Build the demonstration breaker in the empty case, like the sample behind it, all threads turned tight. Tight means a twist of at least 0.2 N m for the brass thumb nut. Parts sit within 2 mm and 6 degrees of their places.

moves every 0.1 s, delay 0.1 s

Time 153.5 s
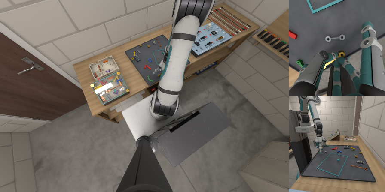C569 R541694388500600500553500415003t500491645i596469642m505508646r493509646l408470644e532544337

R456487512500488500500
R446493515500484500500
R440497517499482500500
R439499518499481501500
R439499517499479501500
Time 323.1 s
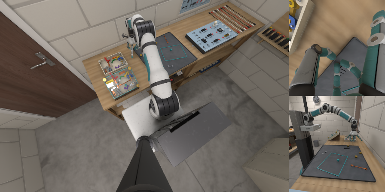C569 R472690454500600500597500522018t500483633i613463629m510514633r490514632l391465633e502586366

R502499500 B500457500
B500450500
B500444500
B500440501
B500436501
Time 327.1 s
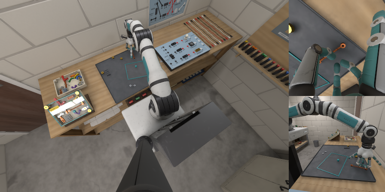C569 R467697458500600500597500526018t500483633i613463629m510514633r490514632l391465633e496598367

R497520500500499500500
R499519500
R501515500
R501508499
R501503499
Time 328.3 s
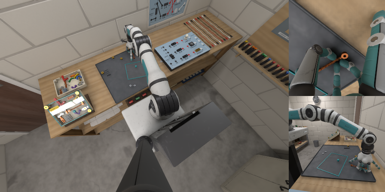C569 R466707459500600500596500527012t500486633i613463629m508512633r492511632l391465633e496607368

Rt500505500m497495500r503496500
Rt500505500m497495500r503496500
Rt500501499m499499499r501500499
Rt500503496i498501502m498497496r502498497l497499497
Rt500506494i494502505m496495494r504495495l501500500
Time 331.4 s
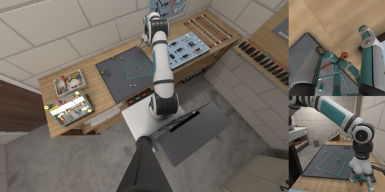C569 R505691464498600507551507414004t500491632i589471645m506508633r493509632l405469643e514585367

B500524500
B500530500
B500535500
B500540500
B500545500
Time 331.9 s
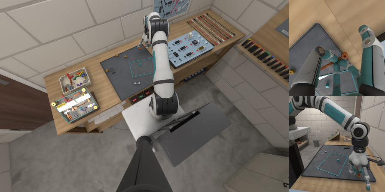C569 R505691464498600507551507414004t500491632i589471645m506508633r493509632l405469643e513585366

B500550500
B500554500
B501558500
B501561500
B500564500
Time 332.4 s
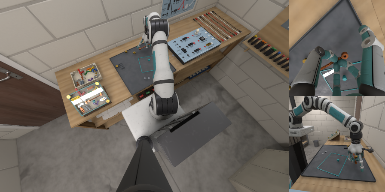C569 R505691465498600507551507414004t500491632i589471645m506508633r493509632l405469643e512585366

B500567500
B500569500
B500571500
Rm495494495r506492492 B500572500
B500573500
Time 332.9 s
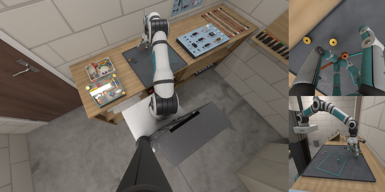C569 R505691465498600507551507414004t500491632i589471645m506508633r493509632l405469643e512585366

B500573500
B501573500
B501572500
B500570500
B500568500
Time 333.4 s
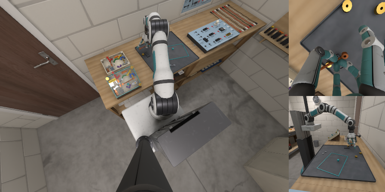C569 R506691465498600507551507414004t500491632i589471645m506508633r493508632l405469643e512585366

B500566500
B500563500
B500560500
B500556500
B500552499
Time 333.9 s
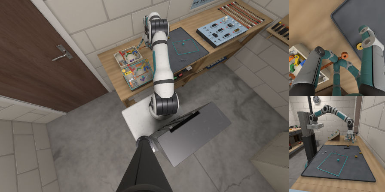C569 R506691465498600507551507414004t500491632i589471645m506508633r493508632l405469643e513585366

B500548499
B501543500
B501537501
B500532500
B500527500
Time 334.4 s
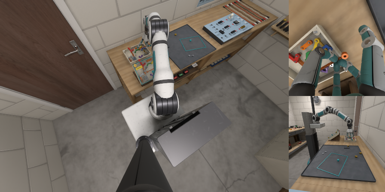C569 R506691465498600507551507414004t500491632i589471645m506508633r493508632l405469643e515585367

B500521500
Rt500505497m495495495r507492491 B500515500
B500509500
hold
hold
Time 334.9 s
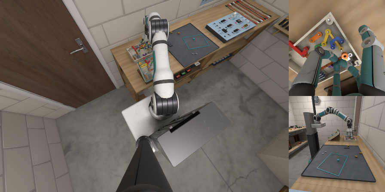C569 R506690465498600507551507414004t500490632i589471645m506508633r493508632l405469643e516585368

R501500499
R500505498
R499510497
R499511497
R499508498
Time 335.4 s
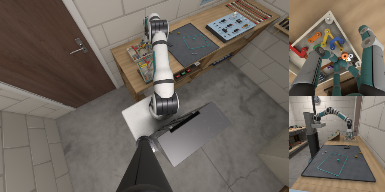C569 R505694464498600507551507414004t500490632i589471645m506508633r493508632l405469643e515587368

R500504499
R500502499
hold
hold
hold
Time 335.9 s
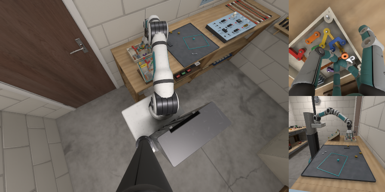C569 R505696464498600507551507414004t500490632i589471645m506508633r493508632l405469643e515588369

hold
hold
R500498498
hold
hold
R500499499
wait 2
R500500498
R499502497501499500500
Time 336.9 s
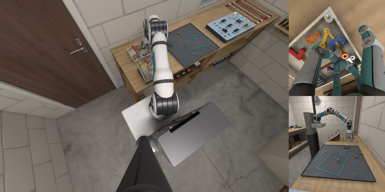C569 R505696464498600507551507414004t500490632i589471645m506508633r493508632l405469643e515588369

R498502497502498501500r507491490
R499502497502498501500
R500502497
R500502499
R500502499
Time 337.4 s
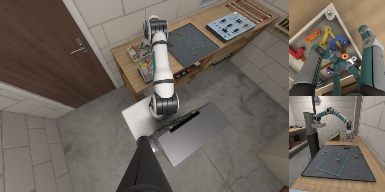C569 R504698463497600509553509416004t500490632i589471645m506508633r493508632l405469643e515587368

R500503499
R500503499
R500503499
R500503499
R500503498
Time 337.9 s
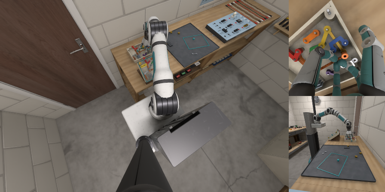C569 R504701463497600509553509416004t500490632i589471645m506508633r493508632l405469643e515588369

hold
R500499499
hold
hold
Rt500502499m498497498r504495495l500499500
Rt500501500m500499500r500499500l499500500
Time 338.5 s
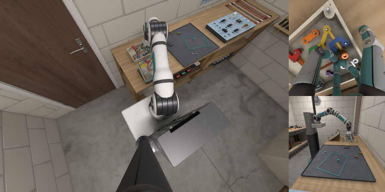C569 R504701463497600509553509416004t500490632i589471645m506508633r493508632l405469643e515589369

Rt500499500m500501500r500501500
Rm500501500r499501500
Rt500499499m501501499
Rt500498499i502499499m501502499r499501499
Rt500495500i504499498m503505499r498503499l496498497
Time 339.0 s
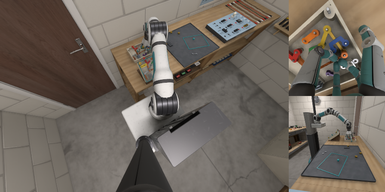C569 R504701463497600509553509416008t500488632i589471645m507509633r492510633l406470644e515589369

Rt500496500m503505500
Rm503505500
Rm503505501
R501498498
R501496498
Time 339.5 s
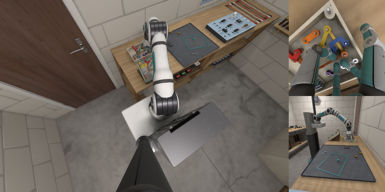C569 R504701463497600509553509416016t500485632i593470643m511514632r490512632l405469643e515588369

R500491498m501502502
R500485498i507497496m499499501l493498496
R502480498t500498500i513495492m499499500r500502500l489497492
R504476498i515495490l485496489
R512477496500501500500i513496491l489497492
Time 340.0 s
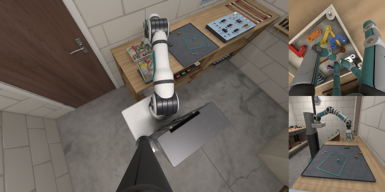C569 R505693462497600509553509416018t500483632i603466637m511515633r490513632l396466637e515583367

R524482493500503500500i508497493m500499500l492497493
R539489489499505500500i505498496l496498496
R551495486498507500500r500500501l496499496
R558499484498508500500
R561501484498509500500
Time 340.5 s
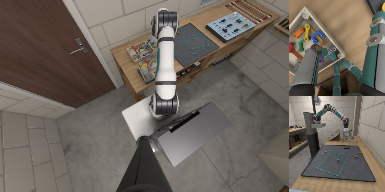C569 R527688457498600507544508411019t500483632i612463629m511514633r490514633l390465632e526574363

R562501483498510500500
R562501483498511500500l496498496
R562501483498511500500l498499497
R561501483498511499500i500500499l497499497
R561500483498511499500
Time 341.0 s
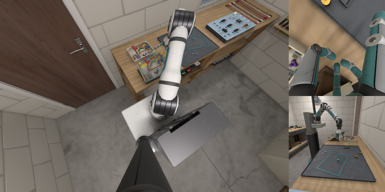C569 R561689448498600504525504403019t500483632i612463630m511514633r490514633l390464632e541573361

R561500483498511499500i501500499l498499498
R561501483499510499500l497499497
R559501484499509499500
R555500485499508499500
R548500486499506500500
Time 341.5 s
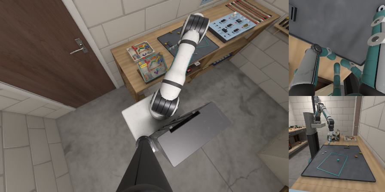C569 R594690440499600501507501400019t500483632i613463629m511514633r490514633l389464631e556578358

R538500488499504500500
R529500491499503499500
R519500494500502499500
R511499496
R505498497500501499500
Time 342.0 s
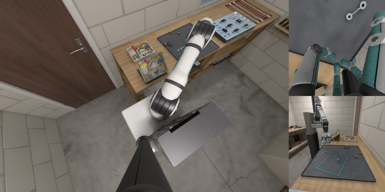C569 R608691436499600501502501400019t500483632i613463629m511514633r490514633l389464631e563582356

hold
R499499499500500500500
hold
R500499499
B500497500
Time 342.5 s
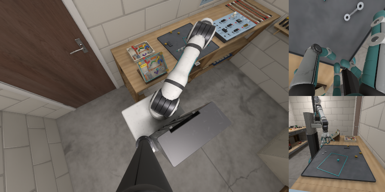C569 R609691436500600500501500400019t500483632i613463629m511514633r490514633l389464631e563582356

B500486500
B500472499
B499461498
B499458498
B500463499
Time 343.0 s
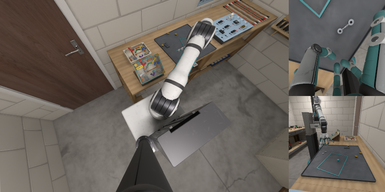C569 R609691436500600500501500400019t500483632i613463629m511514633r490514633l389464631e563582356

B500476499
B500491500
hold
hold
hold
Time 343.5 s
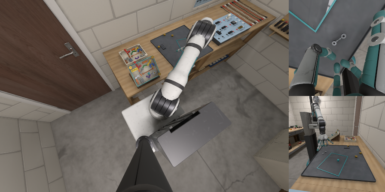C569 R609690436500600500501500400019t500483632i613463629m511514633r490514633l389464631e564581356

hold
hold
hold
hold
R500503498
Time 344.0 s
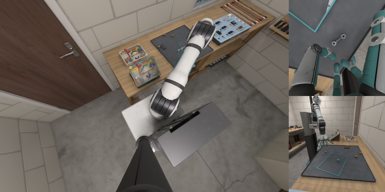C569 R609691435500600500501500400019t500483632i613463629m511514633r490514633l389464631e563582356

R501507498
R501510498
R501510498
R500506498
hold
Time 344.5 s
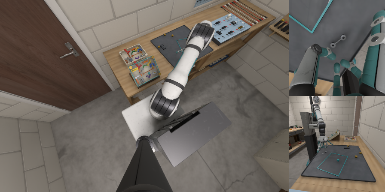C569 R609696435500600500501500400019t500483632i613463629m511514633r490514633l389464631e564585357

hold
R500499499
R500499499
hold
hold
R502498502
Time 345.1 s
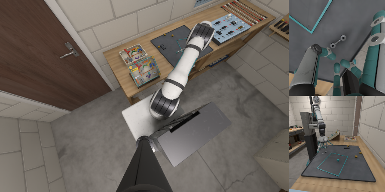C569 R609696435500600500501500400019t500483632i613463629m511514633r490514633l389464631e564585357

R505498505
R508498509500499500500
R510498511500498500500
R509503510500498500500
R507509508500498500500
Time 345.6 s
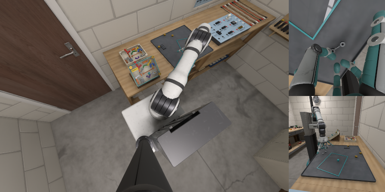C569 R614696440500600500503500400019t500483632i613463629m511514633r490514633l389464631e566594359

R504516504
R502520501
R501518500
R500514499
R499508499
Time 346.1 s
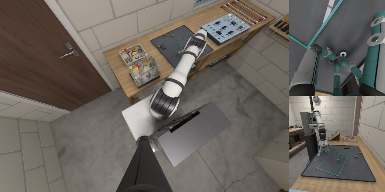C569 R615706442500600500504500400019t500483632i613463629m511514633r490514633l389464631e567605361

R499503499
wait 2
Rt500501501m499498500r501498500l498499498
Rt500504501m497496500r503495500
hold
Rt500505500m496496500r503495500
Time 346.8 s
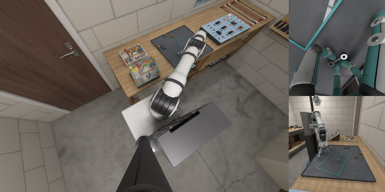C569 R615707442500600500504500400013t500485633i613463629m509512633r492512633l388464630e567605361

Rt500506499m496496499r503495499
Rm496496499r504495499
Rt500500499m496495499r501499499
Rt500502498i499500501m498498498r502498498
Rt500505495i495501504m497496495r504496495l502501502
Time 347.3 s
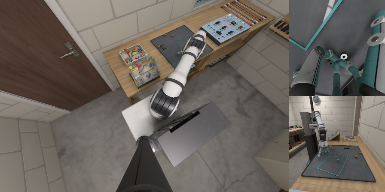C569 R615707442500600500504500400005t500488633i613463629m506508634r493508634l388463630e567605361

Rt500509494i494502505m496495494r506494494l505502505
R500498498i494502505m495494494r506494494l508503507
R500492498i494502505l508502506
R499484499501499500500i494502505l507502505
R495474499501496500500i494502505l506502504
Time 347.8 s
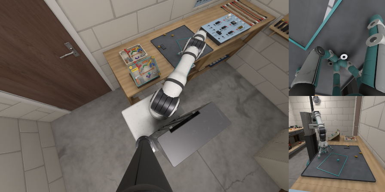C569 R615705442500600500504500400004t500490632i605466635m506508633r493508633l396466637e567602360

R488469499500492499500i494502504l506502504
R473471500499484499500i494502504l506502504
R458478500499475500500i494502504l507502504
R446486500500466500500i493502504r506494493
R439493501500459499500
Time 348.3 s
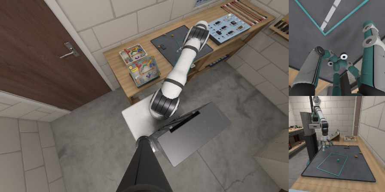C569 R601692443501600500535500406004t500490632i597468641m506508633r493508633l405469642e558584360

R437498501499455499500l504501502
R440499501498454499500i497501501
R444499501499455500500
R446499501499455500500i497501501l502501501
R447499501498454500500
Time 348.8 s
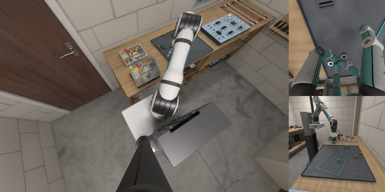C569 R569691444503600500593497464004t500490632i591470644m506508633r493508633l409470645e542574361

R447500500498454500500
R449500501498454500500
R450499501498454499500
R450499501498455500500
R449499500498455500500
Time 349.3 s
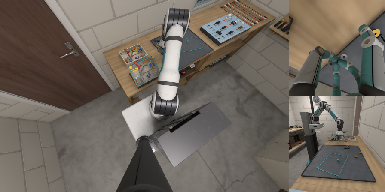C569 R540692445505600499587496550004t500490632i589471645m506508633r493508633l410471645e528571362

R450500500497455500500
R449499501497454500500
R448500501497454500500
R447500501497455500500
R446500501497455500500
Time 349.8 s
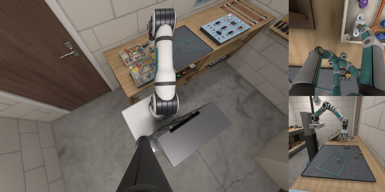C569 R512692446507600498518500598004t500490632i589471645m506508633r493508633l410471645e514573362

R444499501497454501500
R441499502497454501500t500506496m494494494r507494493
R439500501496456500500
R442500501497462500500
R448501501497468500500
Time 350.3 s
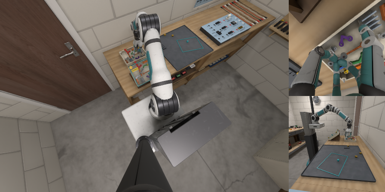C569 R480693447508600498438507578004t500490632i589471645m506508633r493508633l410471645e499581363

R459503501498476501500
R469504500499483501500
R482505500499490501500
R492506500500496500500
R498505499
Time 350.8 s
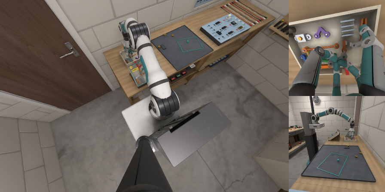C569 R463695448509600497415509552004t500490632i589471645m506508633r493508633l410471645e492589363

R500502499
hold
hold
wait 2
R501499500
R502499500
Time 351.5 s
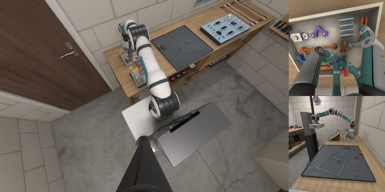C569 R462696448509600498415509552004t500490632i589471645m506508633r493508633l410471645e491590363

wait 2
R501499499
hold
R501500500500499500500
R501501500500498500500m493494493r508494492l501500500
R500502499500497500500
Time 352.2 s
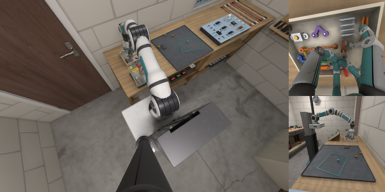C569 R462697448509600498415509551004t500490632i589471645m506508633r493508633l410471645e491590364

R500503499
R500504499500498500500
R501503500
R501503500
R501503499
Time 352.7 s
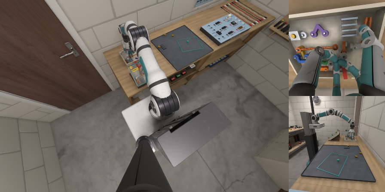C569 R462699448509600498413509548004t500490632i589471645m506508633r493508633l411471645e491592364

R501503499
R501503499
R501504499
hold
R501501499499500501500
